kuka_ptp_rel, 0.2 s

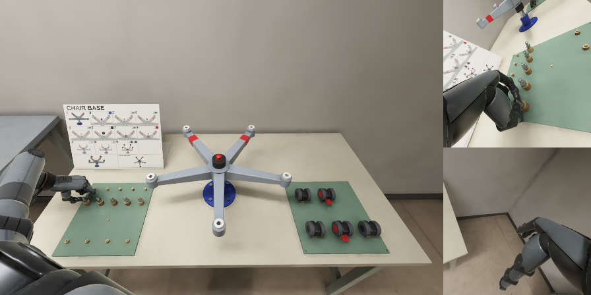R joints -2 69 22 108 50 -87 39, 498 -578 371, 0 -1 -100, 82 -57 0, 96, tips 17 -13 122, 29 106 123, 6 107 125, -18 107 121. L joints 1 55 26 41 86 -79 -93, 318 698 32, 0 0 -100, -83 55 0, 0, tips 17 -34 107, 25 -55 109, 6 -44 71, -13 -40 63. Torso joints 681. Base. Head 23 43. Camera 127 32 716, 67 28 -68, 39 -92 0

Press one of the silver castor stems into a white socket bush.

R: PTP_REL {A1 -0.07, A2 -0.03, A3 0.09, A4 0.03, A5 0.00, A6 0.00, A7 -0.03}
L: PTP_REL {A1 -1.84, A2 0.01, A3 0.86, A4 3.11, A5 0.31, A6 -0.38, A7 1.81}
L: SET_middle({middle_x 0.0, middle_y 0.0, middle_z -1.5})
L: SET_ring({ring_x 0.0, ring_y 0.0, ring_z -1.5})
